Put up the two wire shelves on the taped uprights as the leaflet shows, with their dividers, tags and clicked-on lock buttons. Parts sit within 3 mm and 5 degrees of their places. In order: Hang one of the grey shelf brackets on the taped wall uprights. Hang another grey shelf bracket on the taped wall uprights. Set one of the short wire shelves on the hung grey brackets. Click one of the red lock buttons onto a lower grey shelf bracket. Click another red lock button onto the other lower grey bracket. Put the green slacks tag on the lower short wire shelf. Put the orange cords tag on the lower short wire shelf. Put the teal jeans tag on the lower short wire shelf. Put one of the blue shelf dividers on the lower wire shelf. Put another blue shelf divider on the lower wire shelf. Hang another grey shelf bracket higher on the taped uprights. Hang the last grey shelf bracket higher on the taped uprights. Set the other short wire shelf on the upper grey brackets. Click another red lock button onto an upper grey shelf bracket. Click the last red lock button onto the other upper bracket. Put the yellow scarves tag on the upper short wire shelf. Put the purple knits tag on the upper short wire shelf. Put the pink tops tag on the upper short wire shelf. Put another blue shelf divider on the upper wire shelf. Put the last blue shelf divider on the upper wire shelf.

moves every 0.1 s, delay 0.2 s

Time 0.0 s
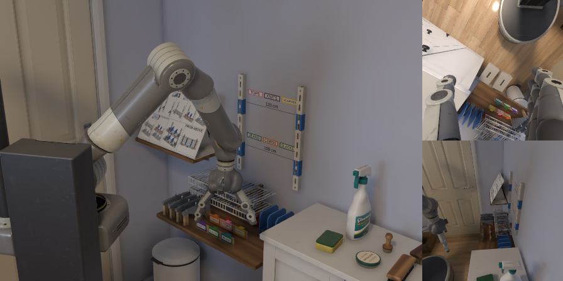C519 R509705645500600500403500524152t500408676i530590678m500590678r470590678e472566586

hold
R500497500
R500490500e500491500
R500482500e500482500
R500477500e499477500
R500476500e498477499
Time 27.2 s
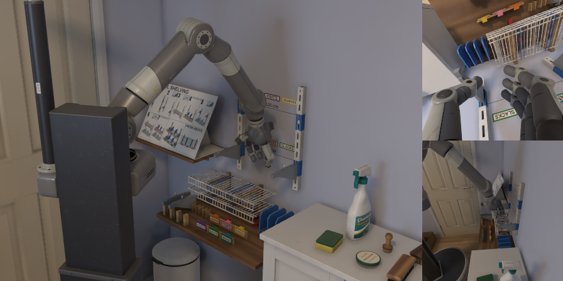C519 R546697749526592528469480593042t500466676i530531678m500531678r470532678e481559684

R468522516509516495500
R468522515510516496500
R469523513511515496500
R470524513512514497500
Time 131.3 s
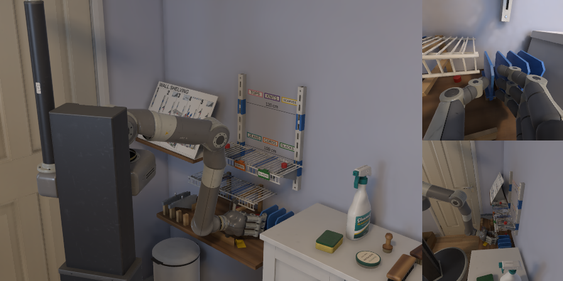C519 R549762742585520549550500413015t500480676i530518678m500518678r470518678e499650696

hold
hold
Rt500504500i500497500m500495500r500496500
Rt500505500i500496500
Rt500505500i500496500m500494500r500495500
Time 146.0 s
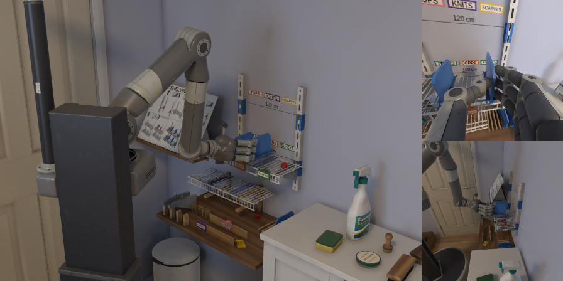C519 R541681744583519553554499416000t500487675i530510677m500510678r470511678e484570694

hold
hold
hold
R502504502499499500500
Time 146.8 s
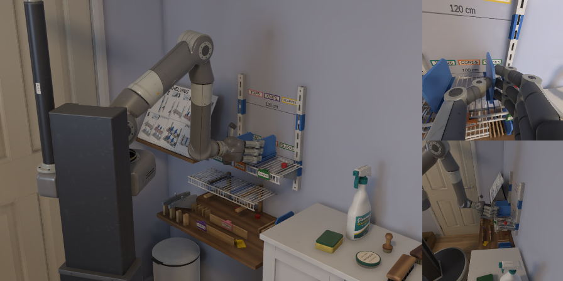C519 R544685748582520553555498416000t500487675i530510677m500510678r470511678e485573695

R500510500
hold
R500501500t500526486m500483492
R499500499499500500500
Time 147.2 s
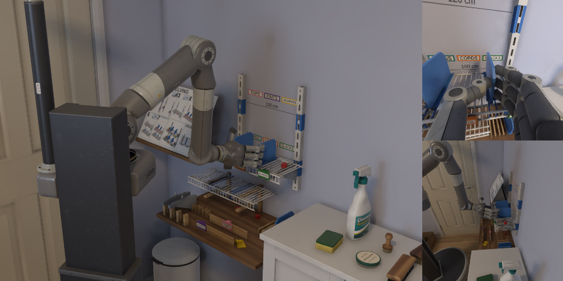C519 R544689748582520553555498416000t500487675i530510677m500510678r470511678e487577697

hold
R500500500
Rt500520491i500490496m500487495r500488496
Rt500507498i500497499m500496499r500496499
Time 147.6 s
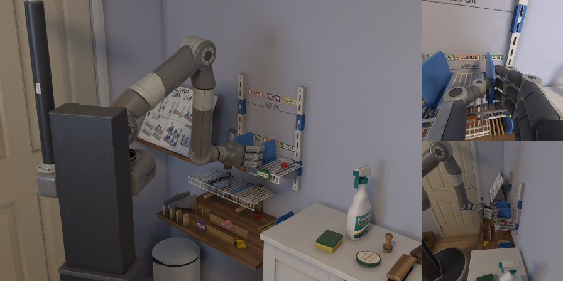C519 R544689748582520553555498416000t500487675i530510677m500510678r470511678e487577697

Rt500499500i500501500m500501500r500501500
Rt500498500i500502500m500502500r500502500
Rt500497499i500503499m500503499r500503499
Rt500496499i500504499m500504499r500504499
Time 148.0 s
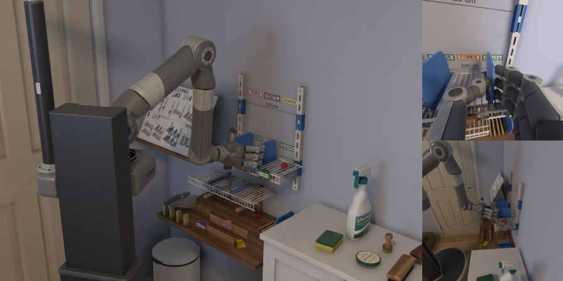C519 R544689748582521553555498416004t500485676i530512678m500512678r470512679e487577697

Rt500495500i500505500m500505500r500505500
Rt500497500i500504501
hold
hold
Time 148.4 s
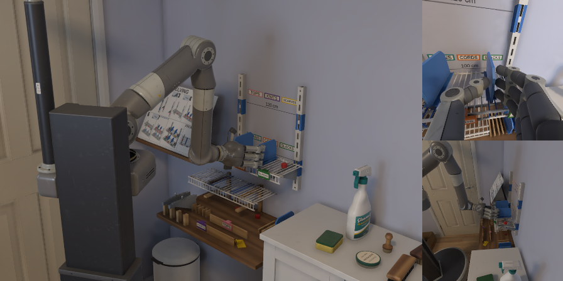C519 R544689748582521553555498416013t500480676i530517678m500517678r470517678e487577697

R494499494t500497500i500503500m500503500r500503500
R488498488
R481497484499499499500r500502500
R476497483496498498500
R474500490492496497500
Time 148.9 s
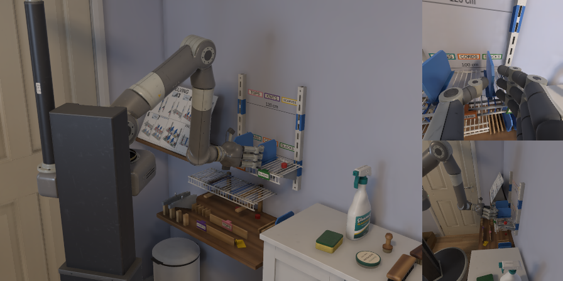C519 R541688745582521553555497417018t500478676i530519678m500519678r470520678e486575696

R474502499487494496500
R476505505485493495500
R478505508484492494500
R479506510483492494500
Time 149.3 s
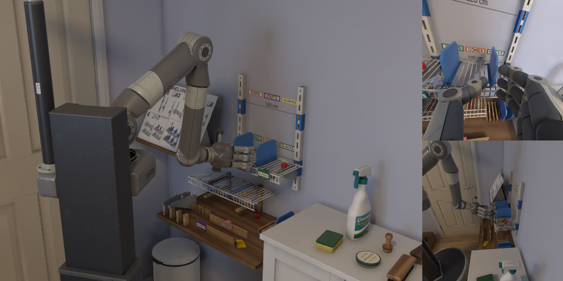C519 R528689742578526556562480424019t500478676i530520678m500520678r470520678e481573699

R479507511483492495500
R480508511484492495500
R481507511484492495500
R481508511484492495500
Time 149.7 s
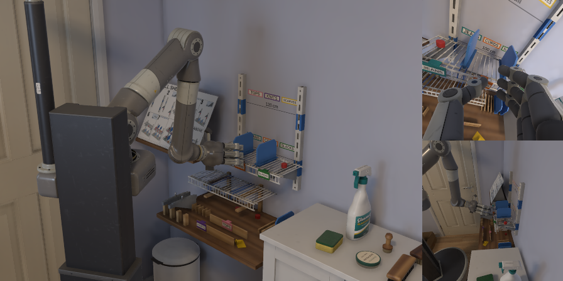C519 R520692746574533558567459438019t500478676i530520678m500520678r470520678e473570704

R481508511484492495500
R481508512484491495500
R482508512484491495500
R482508511484491495500
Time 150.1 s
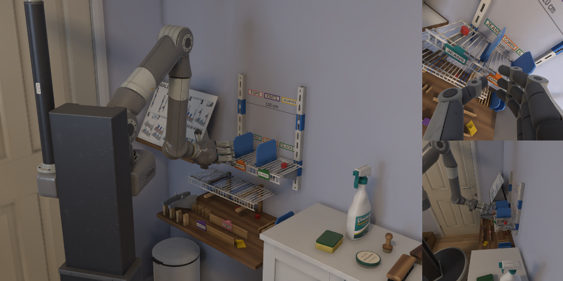C519 R511696751570542558569441459019t500478676i530520678m500520678r470520678e464568708

R482508511484491496500
R482508511483491496500
R483508511483491496500
R484508511484490496500
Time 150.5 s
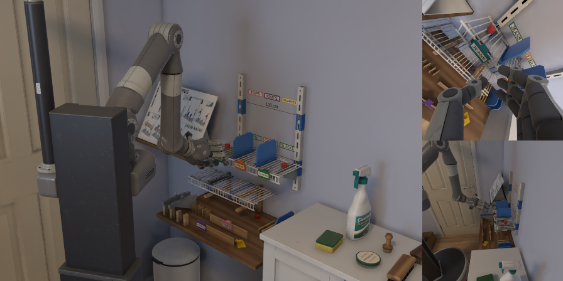C519 R503700757565553555568428489019t500478676i530520678m500520678r470520678e456565711

R484508511485490496500
R484508511485490496500
R484509512484490497500
R485509511484489497500
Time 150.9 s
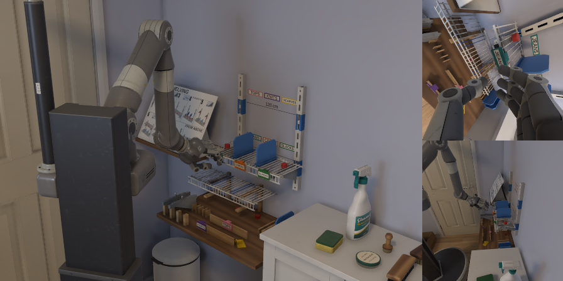C519 R496704762560561552563424516019t500478676i530520678m500520678r470520678e447564713

R486508511485489497500
R486509511485489497500
R485509511485488498500
R485509511485487498500
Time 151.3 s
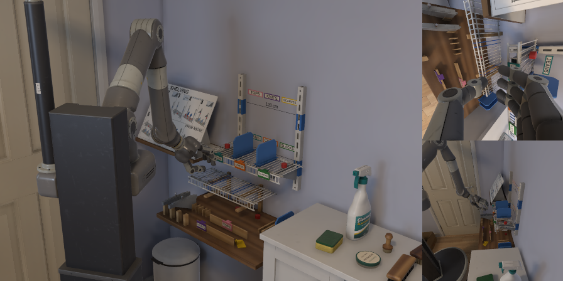C519 R490708767555569546556428540019t500478676i530520678m500520678r470520678e439564715

R487509510486487498500
R487510509486487498500
R487510509487487499500
R487510509487486499500
